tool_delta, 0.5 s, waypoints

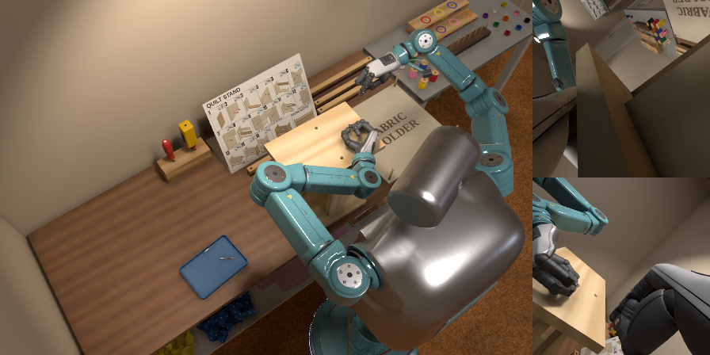R 267 1134 966, -46 87 -20, -79 -50 -36, 0, tips 21 44 80, 17 48 125, 6 44 75. L 225 1178 877, -57 9 82, -82 7 -57, 0, tips 18 -35 106, 19 -55 107, 7 -43 69. Base. Camera 2397, -2 86 51, 100 2 0

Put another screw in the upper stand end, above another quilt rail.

Rt500500501i500500500m500500500 L500500500500500500506t500503500i499494500m500500504 B500500500
